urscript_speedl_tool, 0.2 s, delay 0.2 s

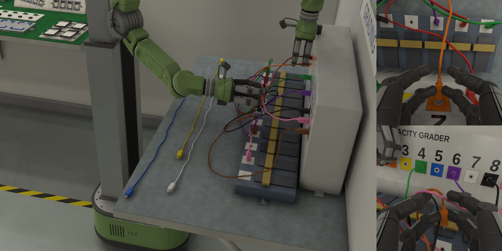R 245 687 1231, 99 7 -8, -6 -18 -98, 22, tips 19 -18 147, 18 20 146, -18 18 148, -18 -3 144. L 397 649 1400, -4 100 0, 22 1 98, 22, tips 18 19 147, 18 -19 147, -18 -11 145, -18 11 145. Base. Camera 816, 1 55 83, 100 -2 0

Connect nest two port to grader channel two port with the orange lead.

speedl(in_tool([0.003, 0.000, -0.006, 0.00, 0.00, 0.00]), a=5) # right
rq_move(210) # right
set_thumb([0.000, 0.000, 0.000]) # right
set_index([0.000, 0.000, 0.000]) # right
set_middle([0.000, 0.000, 0.000]) # right
set_ring([0.000, 0.000, 0.000]) # right
speedl(in_tool([-0.016, -0.001, -0.004, 0.00, 0.00, 0.00]), a=5) # left
rq_move(210) # left
set_thumb([0.000, 0.000, 0.000]) # left
set_index([0.000, 0.000, 0.000]) # left
set_middle([0.000, 0.000, 0.000]) # left
set_ring([0.000, 0.000, 0.000]) # left
set_base([-0.002, 0.000, 0.00])
